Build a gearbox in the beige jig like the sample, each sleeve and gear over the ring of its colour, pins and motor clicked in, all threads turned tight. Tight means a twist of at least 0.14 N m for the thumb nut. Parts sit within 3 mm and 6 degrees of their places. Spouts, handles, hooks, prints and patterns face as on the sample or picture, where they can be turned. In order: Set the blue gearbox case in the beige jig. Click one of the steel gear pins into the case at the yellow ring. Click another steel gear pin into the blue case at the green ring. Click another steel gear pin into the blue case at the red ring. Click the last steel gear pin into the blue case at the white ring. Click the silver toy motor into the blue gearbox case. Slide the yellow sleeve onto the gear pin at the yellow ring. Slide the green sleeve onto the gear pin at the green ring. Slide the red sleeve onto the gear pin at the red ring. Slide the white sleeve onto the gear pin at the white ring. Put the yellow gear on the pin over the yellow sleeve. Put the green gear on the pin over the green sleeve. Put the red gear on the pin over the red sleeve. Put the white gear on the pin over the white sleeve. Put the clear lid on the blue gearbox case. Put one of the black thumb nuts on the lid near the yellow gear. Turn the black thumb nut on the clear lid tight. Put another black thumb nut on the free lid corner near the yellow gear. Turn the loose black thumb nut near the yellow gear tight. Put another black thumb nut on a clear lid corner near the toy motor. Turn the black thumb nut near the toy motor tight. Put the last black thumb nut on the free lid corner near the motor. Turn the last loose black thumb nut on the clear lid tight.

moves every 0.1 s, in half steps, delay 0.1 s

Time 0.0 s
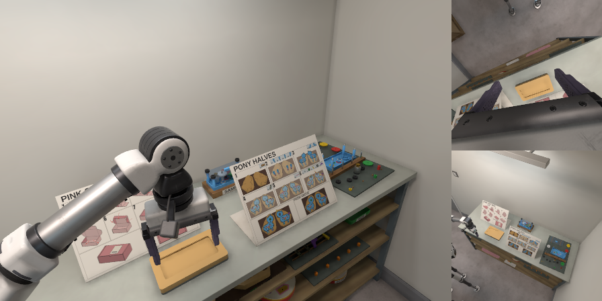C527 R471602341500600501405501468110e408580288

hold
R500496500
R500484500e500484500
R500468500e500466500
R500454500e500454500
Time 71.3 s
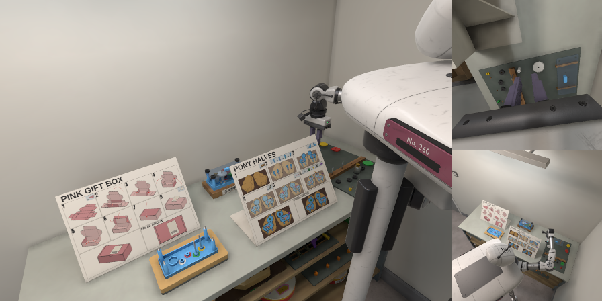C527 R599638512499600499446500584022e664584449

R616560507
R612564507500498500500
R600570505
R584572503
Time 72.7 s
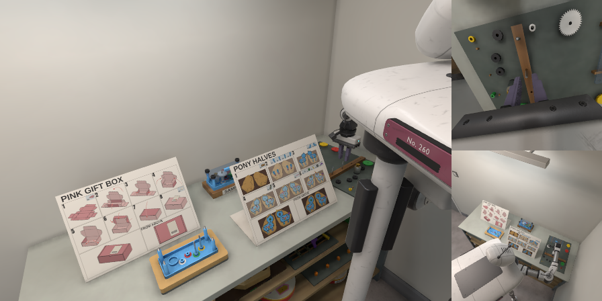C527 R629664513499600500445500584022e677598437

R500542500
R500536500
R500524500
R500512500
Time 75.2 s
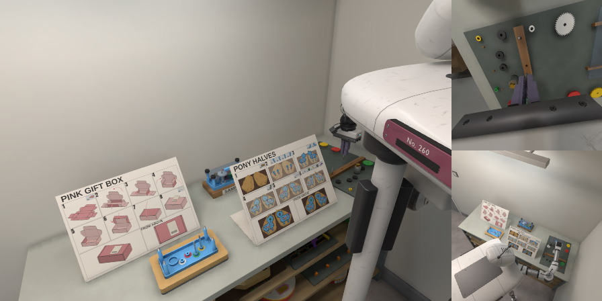C527 R629655513499600499445500584005e677593437

R459466505
R430448504
R408436503
R393432498500502500500
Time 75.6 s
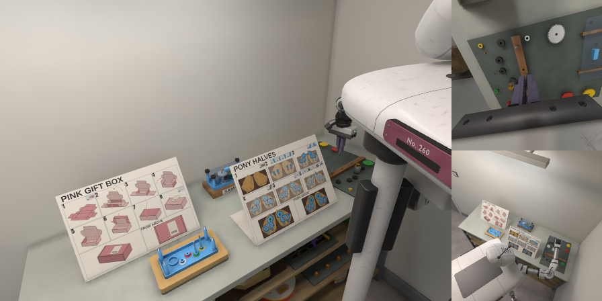C527 R619647514500600499445500584005e671588443

R387436490
R384444482
R381452477
R379458471500502500500
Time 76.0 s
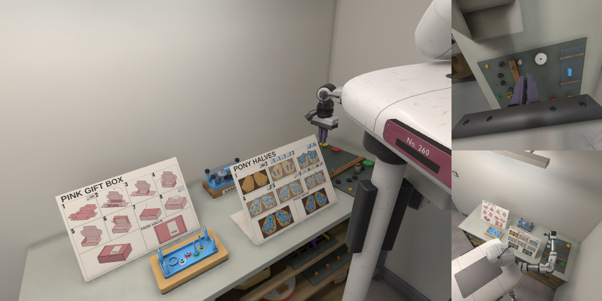C527 R595634512500600499446501584005e659581452

R378464465
R379470461
R379474456
R380480453501502502500
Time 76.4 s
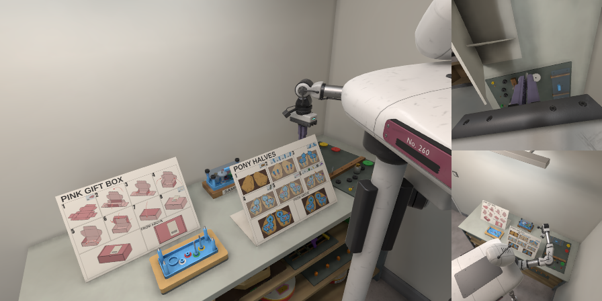C527 R570627504500600499447501585005e644576459

R380486449
R381490446
R382492444
R383496441500502500500
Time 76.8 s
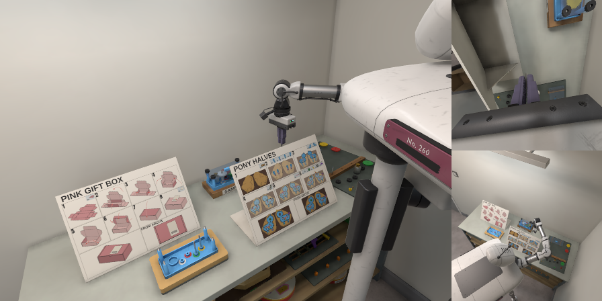C527 R545624494500600499448501585005e627573464

R386498438
R387500435
R388502432
R389504430501502502500
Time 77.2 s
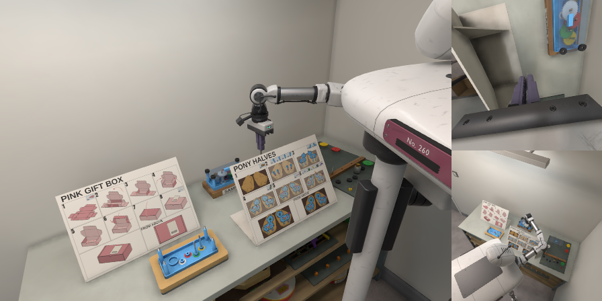C527 R521623480501600499448501586005e607571466

R392506426
R395510423
R398512420
R403514415
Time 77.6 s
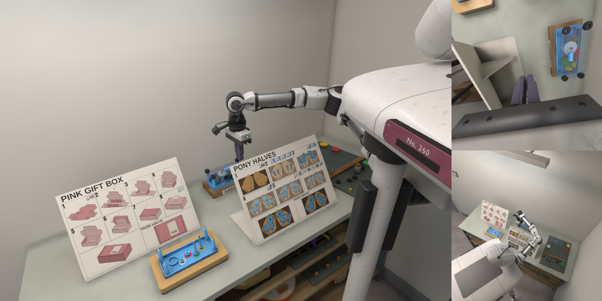C527 R499625465501600499449501586005e586572464

R407518409500502500500
R413522404
R419526402
R425528397
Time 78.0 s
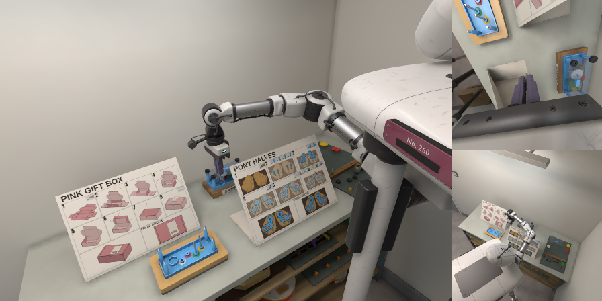C527 R480629446501600499450501587005e566574457

R432532392499502503500
R437536392
R439540393
R439546393
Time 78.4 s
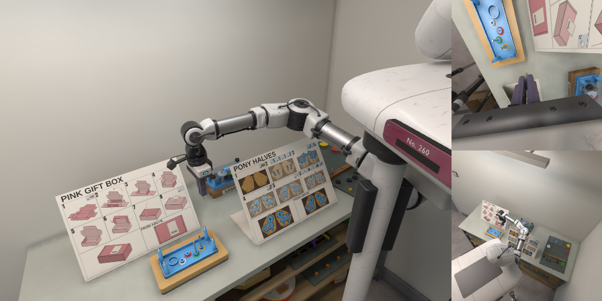C527 R466636424501600499451501587005e550578448

R440552395
R450568413500502500500
R460582432
R477584462
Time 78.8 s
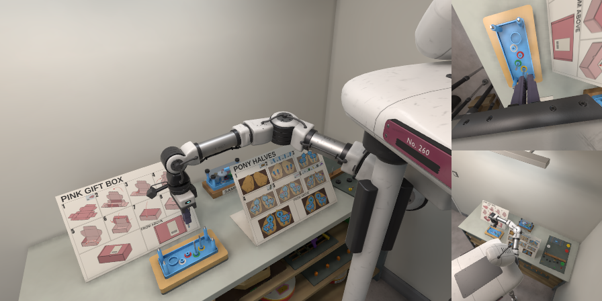C527 R454649404502600499452501588005e536586436

R492572486
R500550500
R501532502
R501520502
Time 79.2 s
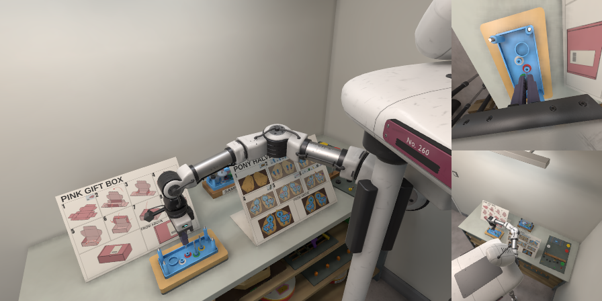C527 R452662401501600499452501588005e535592435

R500516500
R500510500
R500506500
hold
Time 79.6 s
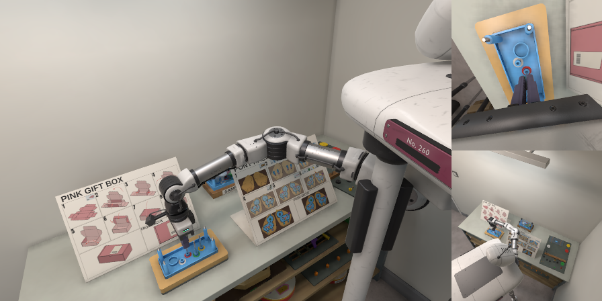C527 R452665401501600499452501588005e534593435

hold
R500500500
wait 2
R500504500
R500506500
R500508500
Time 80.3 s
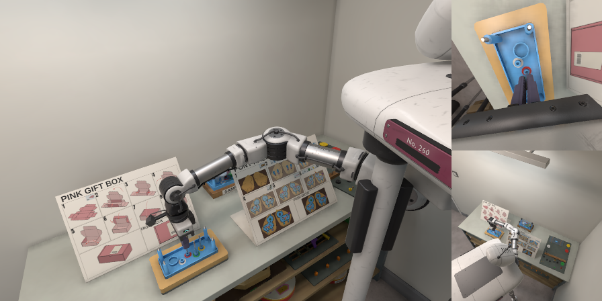C527 R452666401501600499452501588005e534593435

R500508500
R500510500
R500510500
R500512500
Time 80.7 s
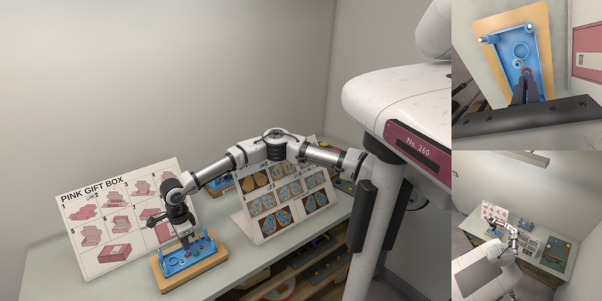C527 R452667401501600499452501588005e534594435

R502516499
R502522499
R500522500
hold
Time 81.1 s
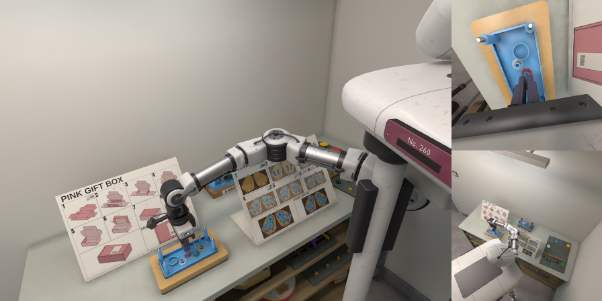C527 R452669400501600500452501588005e534595435

hold
R502510499
R502506499
hold
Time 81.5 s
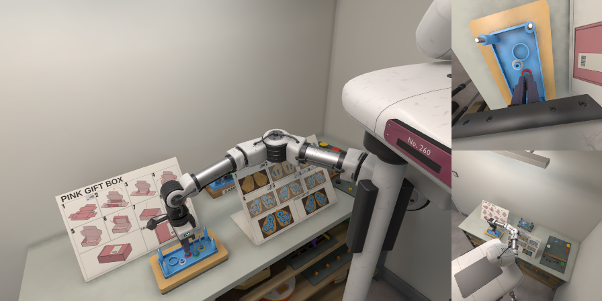C527 R452669400501600500452501588005e534595435

R500504500
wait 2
R502500499
R502498499
R500496500
R500494500
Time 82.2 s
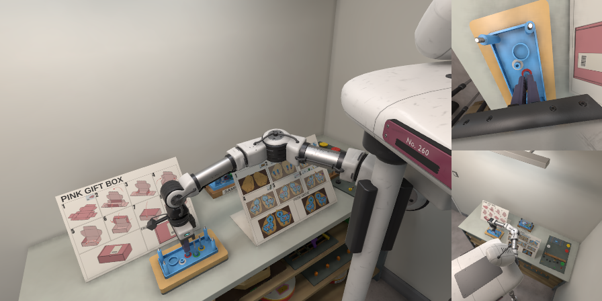C527 R452669400501600499452501588005e534595435

hold
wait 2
R500502500
R500504500498500501513
R500504500
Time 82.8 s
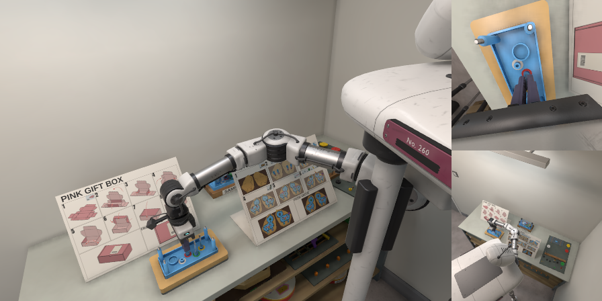C527 R452669400501600499452501588005e534595435

hold
hold
hold
hold
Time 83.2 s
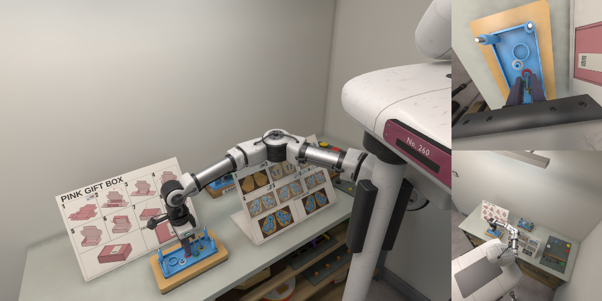C527 R452669400501600499452502588018e534595435

R501496502
R501476502
R502452504502500499504
R501424517502502499500
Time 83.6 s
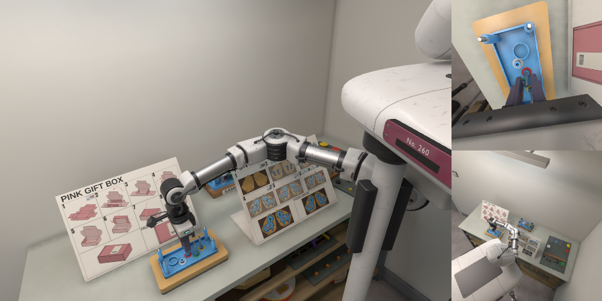C527 R452664401501600499452501588018e535592435

R502410540500504500500
R503426577500506500500
R504454607500506500500
R508476625499506498500
